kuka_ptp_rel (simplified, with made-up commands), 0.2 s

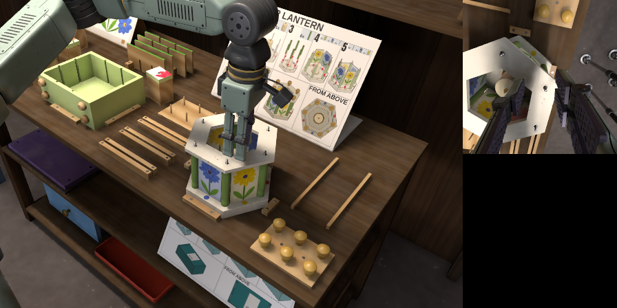R joints 3 107 82 103 71 94 -6, 487 -404 197, 0 0 -100, -98 22 0, 38. Torso joints 618. Camera -140 -526 701, 75 17 -64, 25 -97 4

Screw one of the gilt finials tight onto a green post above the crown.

PTP_REL {A1 5.83, A2 1.76, A3 3.49, A4 -4.88, A5 -0.66, A6 -1.78, A7 -17.58}
